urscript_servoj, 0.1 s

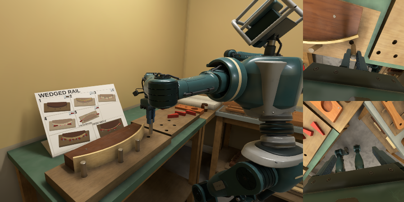R joints 107 42 -89 113 -74 96 -107, 391 -143 251, 0 0 -100, 0 -100 0, 110. L joints 96 113 -98 130 87 -90 51, 241 452 125, 0 0 -100, 56 -83 0, 18. Torso joints 334. Base. Camera -487 716 437, 91 -33 -26, -34 -94 2
servoj([1.8634, 0.7330, -1.5492, 1.9796, -1.2838, 1.6816, -1.8761]) # right
rq_move(0) # right
servoj([1.6711, 1.9709, -1.7038, 2.2700, 1.5158, -1.5639, 0.8908]) # left
rq_move(213) # left
set_torso([0.334])
set_base([0.000, 0.000, 0.0000])

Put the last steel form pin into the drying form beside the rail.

servoj([1.6672, 1.9703, -1.7078, 2.2673, 1.5110, -1.5565, 0.8894]) # left
rq_move(254) # left
set_base([0.000, 0.000, 0.0001])
